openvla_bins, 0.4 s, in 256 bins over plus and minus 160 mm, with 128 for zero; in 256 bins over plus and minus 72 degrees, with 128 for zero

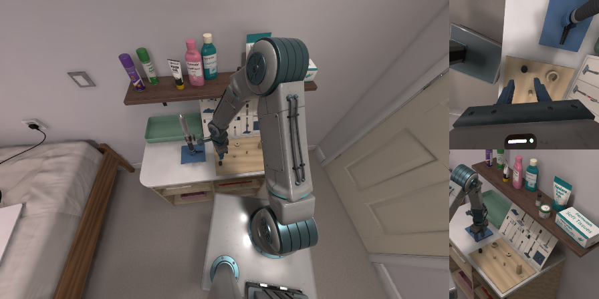R -27 23 815, 0 54 84, -39 -78 50, 41. Camera 1534, 0 -54 -84

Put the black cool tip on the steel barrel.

128 151 164 128 128 128 95
